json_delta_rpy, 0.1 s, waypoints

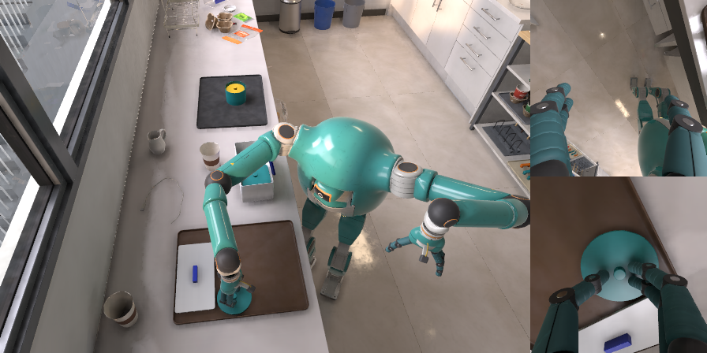R 630 -152 858, 0 1 -100, 100 4 0, 25, tips 0 -22 146, 12 21 146, -12 21 146. L 361 325 1064, 0 0 -100, 0 -100 0, 126, tips 0 75 145, 12 -74 147, -12 -74 147. Base. Camera 1028 172 2025, -59 -30 -75, -46 89 0

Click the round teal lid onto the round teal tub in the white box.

{"right": {"position": {"x": -0.5, "y": -1.1, "z": -4.8}, "rotation": {"roll": -0.1, "pitch": -0.3, "yaw": -0.2}, "grip": 0.00, "thumb": {"thumb_x": 0.0, "thumb_y": 19.8, "thumb_z": -7.1}, "index": {"index_x": 0.0, "index_y": -16.9, "index_z": -4.6}, "middle": {"middle_x": 0.0, "middle_y": -16.0, "middle_z": -4.6}}, "left": {"position": {"x": 0.7, "y": -0.1, "z": 0.0}}}
